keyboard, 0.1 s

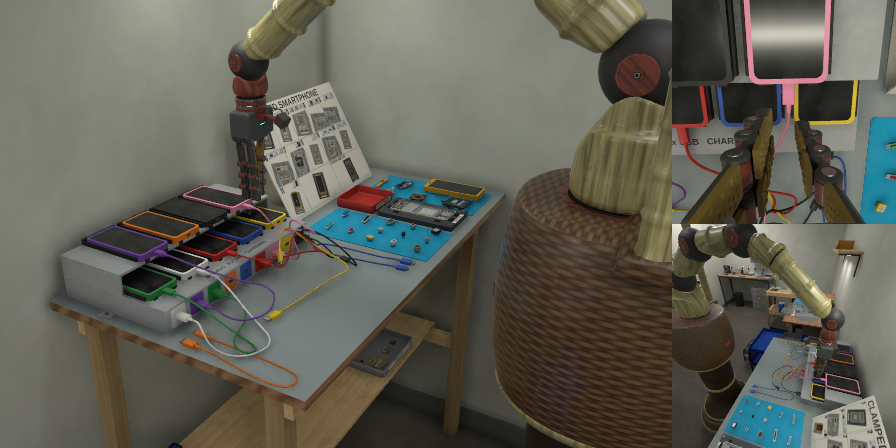R -174 513 1351, 0 100 1, 48 -1 88, 19. Base. Camera 662, 0 40 91, 100 -1 0

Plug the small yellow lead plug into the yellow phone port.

> d4 s6 i2 q6 l1
